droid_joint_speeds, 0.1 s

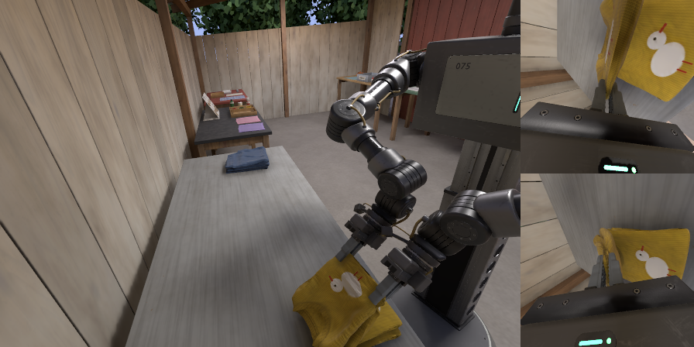R joints 76 -6 -114 82 -77 -55 106, 579 -28 148, 70 -13 -71, -69 13 -71, 7. L joints 82 18 -125 99 -28 -53 53, 604 105 148, 70 -13 -70, -69 13 -71, 7. Torso joints 885. Base. Camera 973 327 680, -38 -81 -45, -88 47 -9

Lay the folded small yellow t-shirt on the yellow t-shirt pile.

[-0.08, -0.05, -0.03, 0.07, -0.19, -0.14, 0.27, 0.96, -0.12, 0.08, 0.03, 0.12, 0.17, -0.19, -0.21, 0.96, -0.018, 0.000, 0.000, 0.00]
